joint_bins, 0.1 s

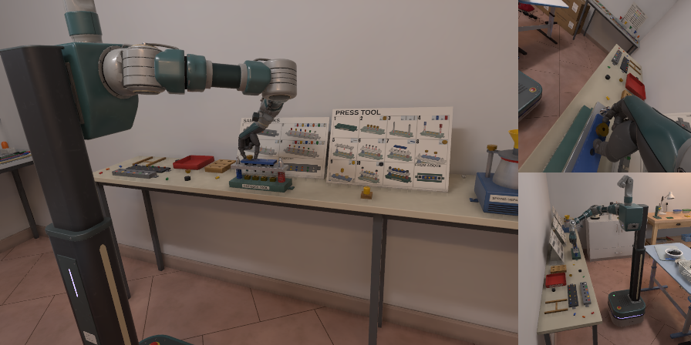R joints 78 52 -97 82 -59 57 107, 540 -181 127, 0 -1 -100, 3 100 -1, 19, tips 16 23 124, 15 72 125, 6 43 71, -10 41 61, -22 40 55. Torso joints 774. Base. Camera -548 -750 457, 85 42 -31, 42 -91 -8

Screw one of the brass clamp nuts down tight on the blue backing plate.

129 113 128 109 127 158 91 52 128 128 128 128 128 128 128 128 130 128 128 128 128 128 128 128 128 128 128
